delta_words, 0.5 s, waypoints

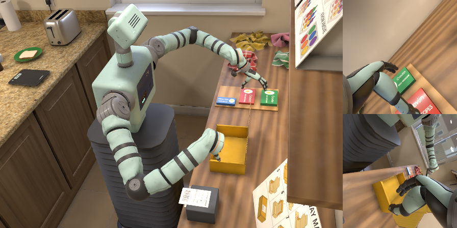R 74 970 901, 26 97 2, -6 0 100, 32, tips 13 17 104, 18 62 105, 4 61 105. L 313 1051 1419, -1 100 0, -96 0 26, 81, tips 13 18 99, 18 -96 100, 4 -97 101. Base. Camera 1162, -7 64 77, 99 11 0

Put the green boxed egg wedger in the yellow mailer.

R right 0 close 1t500500500i500500500m500500500 L right 93 down 33 away 28 tipaway 0t500499500i500500500m500500500
